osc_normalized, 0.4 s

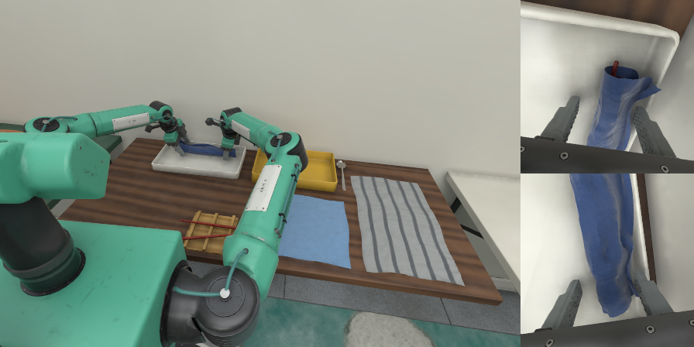R 831 -102 37, 31 19 -93, 95 -4 31, 64. L 839 88 37, 29 -23 -93, 95 -4 31, 66. Base. Camera -142 -307 698, 78 4 -62, 8 -100 4

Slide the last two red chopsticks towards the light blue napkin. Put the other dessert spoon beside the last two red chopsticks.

[-0.104, -0.063, 0.335, 0.000, 0.000, 0.000, -0.16, -0.102, 0.070, 0.333, 0.000, 0.000, 0.000, -0.21, 0.000, 0.000, 0.000]
